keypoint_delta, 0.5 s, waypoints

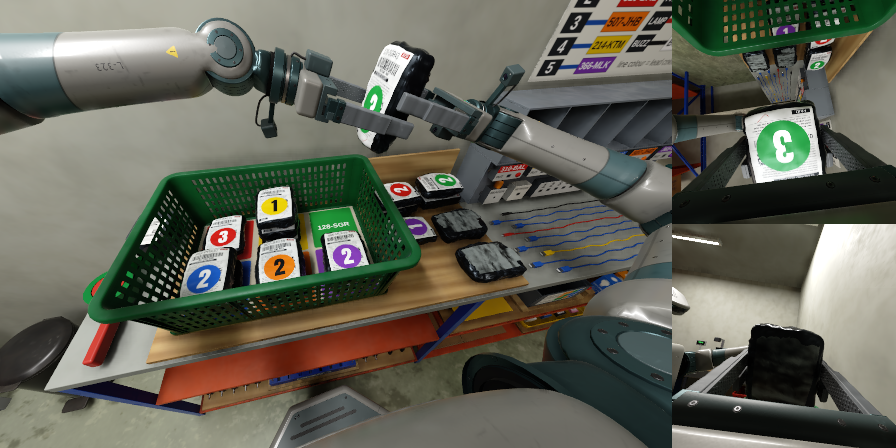R 92 115 419, -93 -32 -18, -19 0 98, 120. L 93 151 420, 93 33 19, -20 0 98, 128. Base. Head -18 46. Camera 593, 0 72 69, 100 0 0

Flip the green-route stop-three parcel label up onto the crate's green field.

R500500500498498510502498490 L498500499 B500500500 E501500
